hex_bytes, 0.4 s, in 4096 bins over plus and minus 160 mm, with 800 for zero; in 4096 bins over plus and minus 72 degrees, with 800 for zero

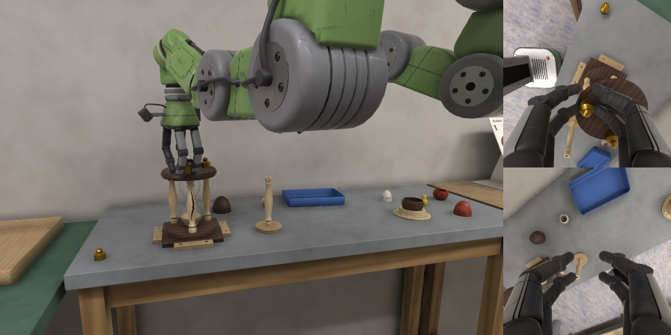R 109 72 919, 0 100 0, 96 0 -29, 37, tips 18 -27 147, 18 26 147, -18 26 147, -18 -26 147. L -160 147 743, 1 100 0, -60 0 80, 16, tips 18 15 147, 18 -17 146, -18 -18 147, -18 18 147. Base. Camera 334, 0 20 98, 100 1 0

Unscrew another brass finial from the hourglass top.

800800800800800800B508008008008008008008008008008008008007FE7D87FF8018086E5F938007BB7DF8008627DF8008817DC80078F7D2800800800
